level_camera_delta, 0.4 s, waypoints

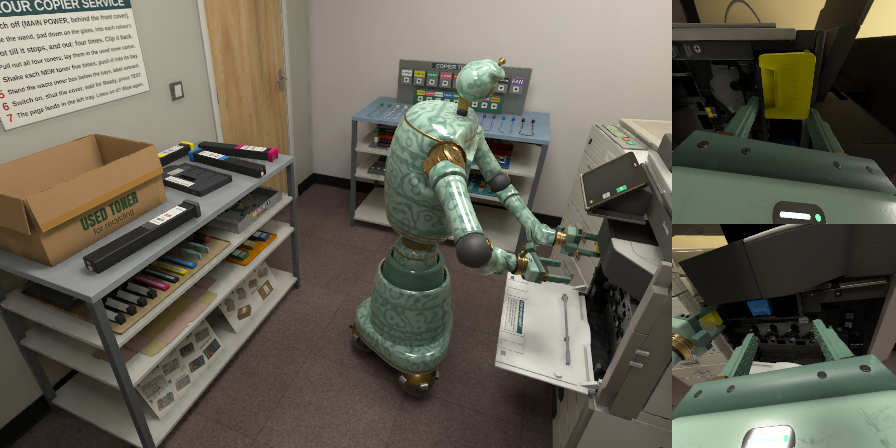R 725 812 1083, 99 13 -11, -11 -1 -99, 78. L 976 855 1289, 91 1 -41, -9 -97 -21, 67. Base. Camera 1629, 0 50 86, 100 0 0

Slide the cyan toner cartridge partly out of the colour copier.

R499499501500500500500 L498500504499498499501 B500500500
